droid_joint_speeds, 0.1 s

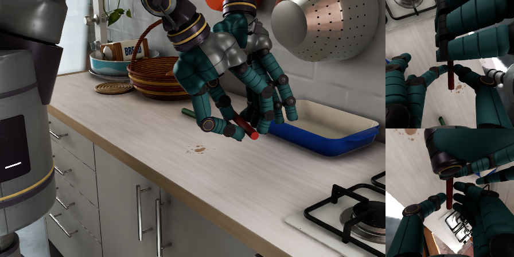R joints -53 60 -1 108 16 -2 -35, 444 483 135, 17 50 -85, 30 79 53, 19, tips 0 -25 231, 37 23 234, 0 22 234, -37 21 234. L joints -56 -54 -93 128 116 -46 -118, 377 523 141, 34 -29 -89, -40 -90 14, 12, tips 0 24 232, 37 -124 233, 0 -15 234, -37 -124 232. Torso joints 238. Camera 1170 -222 501, -74 57 -35, 61 79 0

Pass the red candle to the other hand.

[0.00, 0.00, 0.00, 0.00, 0.00, 0.00, 0.00, 0.99, 0.000, 0.000, 0.000, 0.000, 0.000, 0.000, 0.000, 0.000, 0.000, 0.000, 0.000, 0.000, 0.00, 0.00, 0.00, 0.00, 0.00, 0.00, 0.00, 1.00, 0.000, 0.109, 0.030, 0.000, 0.000, 0.000, 0.000, -0.150, 0.069, 0.000, 0.000, 0.000, 0.000]
